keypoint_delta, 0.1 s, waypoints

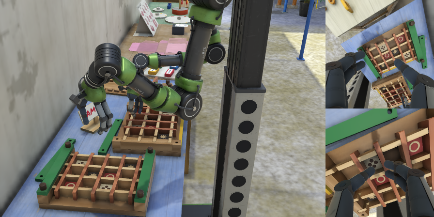R -121 802 1472, 2 100 5, 38 -6 92, 19, tips 0 -18 145, 12 17 146, -12 18 147. L -208 564 955, -3 100 -2, -78 -1 62, 59, tips 0 39 146, 12 -38 147, -12 -38 147. Base. Camera 914, 0 47 88, 100 -1 0

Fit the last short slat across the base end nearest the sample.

R456500598496500507507501490t500500500i500500500m500500500 L500500501497500502504500496t500500500i500499500m500499500 B500501500
